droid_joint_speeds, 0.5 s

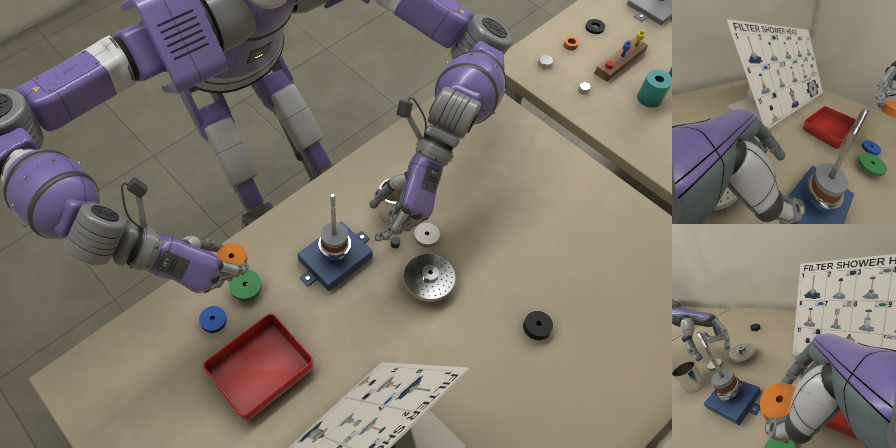R joints -16 92 54 101 132 -57 0, 471 -308 163, -18 62 -76, 96 27 0, 26, tips 15 18 124, 15 73 125, 6 45 67, -10 41 59. L joints 96 32 -56 102 79 -60 44, 527 -50 120, -31 -57 -77, -88 48 0, 35, tips 15 -13 124, 15 -81 125, 6 -44 74, -10 -40 66. Torso joints 312. Base. Camera 1044 -469 1142, -45 29 -84, 57 82 -2

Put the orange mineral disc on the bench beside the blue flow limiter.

[-0.19, -0.30, -0.06, -0.33, 0.00, 0.05, -0.38, 0.89, 0.000, 0.000, 0.000, 0.000, 0.000, 0.000, 0.000, 0.000, 0.000, 0.000, 0.000, 0.000, 0.00, -0.17, -0.14, 0.06, -0.21, 0.05, 0.21, 0.64, 0.000, 0.000, 0.000, 0.000, 0.000, 0.000, 0.000, 0.000, 0.000, 0.000, 0.000, 0.000, 0.002, 0.000, 0.000, 0.000]
